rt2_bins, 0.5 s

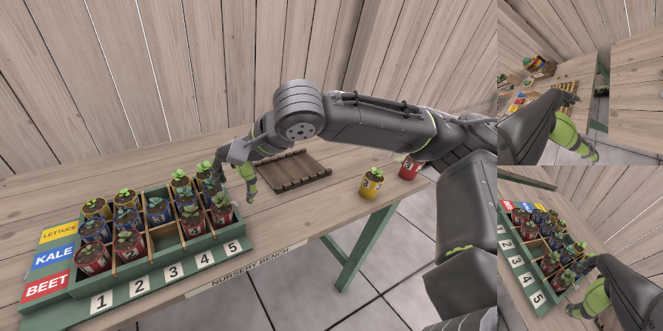R 416 -149 966, 0 3 -100, 90 44 1, 67, tips 15 6 124, 24 88 125, 6 88 126, -10 40 66, -22 39 60. L 351 461 1038, 1 -1 -100, -82 -58 0, 96, tips 15 12 123, 21 -106 124, 4 -106 125, -13 -107 122, -28 -104 102. Base. Head -25 38. Camera 99 -35 1284, 72 -33 -61, -42 -91 0

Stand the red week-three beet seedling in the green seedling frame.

0 123 33 128 130 128 91 76 128 128 128 128 128 128 128 128 128 128 128 128 128 128 128 128 128 128 128 128 128 0 128 128 128 128 128 128 128 128 128 128 128 128 128 128 128 128 128 128 128 128
